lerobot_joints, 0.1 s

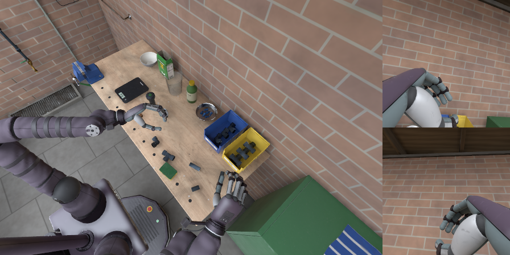R joints -30 -11 -34 129 -46 -43 42, 597 -249 1343, 74 59 -33, 53 -20 82, 21, tips 16 24 138, 21 58 139, 4 61 139, -12 64 136, -27 66 121. L joints -50 -16 -26 126 11 -8 11, 552 86 1322, 47 -75 -46, -84 -22 -50, 28, tips 15 -20 139, 21 -63 140, 4 -64 140, -12 -66 136, -27 -68 121. Torso joints 550. Camera 401 -301 2000, 31 38 -88, 77 -64 -1
{"right_j1.pos": -29.7, "right_j2.pos": -11.4, "right_j3.pos": -34.5, "right_j4.pos": 129.3, "right_j5.pos": -45.6, "right_j6.pos": -42.9, "right_j7.pos": 42.3, "right_grip.pos": 18, "right_thumb_x.pos": 15.9, "right_thumb_y.pos": 24.2, "right_thumb_z.pos": 137.9, "right_index_x.pos": 21.0, "right_index_y.pos": 58.2, "right_index_z.pos": 138.7, "right_middle_x.pos": 4.1, "right_middle_y.pos": 61.3, "right_middle_z.pos": 139.3, "right_ring_x.pos": -12.5, "right_ring_y.pos": 64.3, "right_ring_z.pos": 136.0, "right_little_x.pos": -27.3, "right_little_y.pos": 66.4, "right_little_z.pos": 120.8, "left_j1.pos": -50.4, "left_j2.pos": -15.9, "left_j3.pos": -25.9, "left_j4.pos": 125.5, "left_j5.pos": 11.2, "left_j6.pos": -8.3, "left_j7.pos": 11.2, "left_grip.pos": 25, "left_thumb_x.pos": 15.4, "left_thumb_y.pos": -19.9, "left_thumb_z.pos": 139.4, "left_index_x.pos": 21.0, "left_index_y.pos": -62.6, "left_index_z.pos": 140.1, "left_middle_x.pos": 4.2, "left_middle_y.pos": -63.8, "left_middle_z.pos": 140.2, "left_ring_x.pos": -12.5, "left_ring_y.pos": -65.5, "left_ring_z.pos": 136.0, "left_little_x.pos": -27.2, "left_little_y.pos": -68.0, "left_little_z.pos": 120.8, "t1.pos": 550.4}

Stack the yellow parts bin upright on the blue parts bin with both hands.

{"right_j1.pos": -27.5, "right_j2.pos": 2.3, "right_j3.pos": -40.2, "right_j4.pos": 123.9, "right_j5.pos": -52.8, "right_j6.pos": -54.6, "right_j7.pos": 40.8, "right_grip.pos": 20, "right_thumb_x.pos": 14.9, "right_thumb_y.pos": 20.2, "right_thumb_z.pos": 139.9, "right_index_x.pos": 21.0, "right_index_y.pos": 63.2, "right_index_z.pos": 140.7, "right_middle_x.pos": 4.1, "right_middle_y.pos": 63.3, "right_middle_z.pos": 140.3, "right_ring_x.pos": -12.5, "right_ring_y.pos": 64.2, "right_ring_z.pos": 136.0, "right_little_x.pos": -27.3, "right_little_y.pos": 66.3, "right_little_z.pos": 120.8, "left_j1.pos": -59.7, "left_j2.pos": -5.3, "left_j3.pos": -35.0, "left_j4.pos": 125.1, "left_j5.pos": 3.2, "left_j6.pos": -14.7, "left_j7.pos": 16.7, "left_grip.pos": 27, "left_thumb_x.pos": 15.3, "left_thumb_y.pos": -18.8, "left_thumb_z.pos": 139.4, "left_index_x.pos": 21.0, "left_index_y.pos": -64.9, "left_index_z.pos": 140.7, "left_middle_x.pos": 4.2, "left_middle_y.pos": -64.8, "left_middle_z.pos": 140.1, "left_ring_x.pos": -12.5, "left_ring_y.pos": -65.5, "left_ring_z.pos": 136.0, "left_little_x.pos": -27.2, "left_little_y.pos": -68.0, "left_little_z.pos": 120.8, "t1.pos": 550.4}
